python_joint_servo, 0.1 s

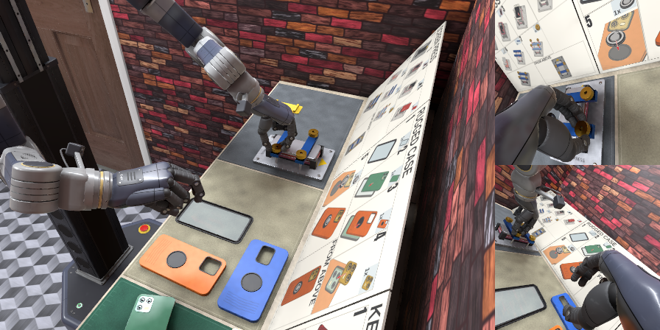R joints 55 -6 -33 116 57 -77 -61, 437 -140 142, 39 35 -85, 63 56 53, 37, tips 15 20 125, 24 73 125, 6 73 125, -10 40 66, -21 39 59. L joints 42 39 -82 100 4 -94 75, 496 172 66, 0 0 -100, -85 -52 0, 18, tips 15 -28 124, 24 -62 125, 6 -61 125, -10 -40 65, -22 -39 59. Torso joints 609. Base. Camera 755 -508 635, -34 67 -66, 91 42 -3
right.servo_j([0.967, -0.110, -0.572, 2.032, 1.000, -1.341, -1.064])
right.gripper.move(0.037)
right.move_thumb(0.015, 0.020, 0.125)
right.move_index(0.024, 0.073, 0.125)
right.move_middle(0.006, 0.073, 0.125)
right.move_ring(-0.010, 0.040, 0.066)
right.move_little(-0.021, 0.039, 0.059)
left.servo_j([0.730, 0.685, -1.432, 1.738, 0.063, -1.637, 1.301])
left.gripper.move(0.018)
left.move_thumb(0.015, -0.028, 0.124)
left.move_index(0.024, -0.062, 0.125)
left.move_middle(0.006, -0.061, 0.125)
left.move_ring(-0.010, -0.040, 0.065)
left.move_little(-0.022, -0.039, 0.059)
torso.move(0.609)
base.move(0.000, 0.000, 0.000)

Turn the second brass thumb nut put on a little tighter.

right.move_ring(-0.010, 0.041, 0.066)
left.gripper.move(0.001)
left.move_thumb(0.019, -0.060, 0.110)
left.move_index(0.021, -0.046, 0.119)
left.move_middle(0.005, -0.046, 0.118)
left.move_ring(-0.010, -0.040, 0.062)
left.move_little(-0.021, -0.039, 0.057)
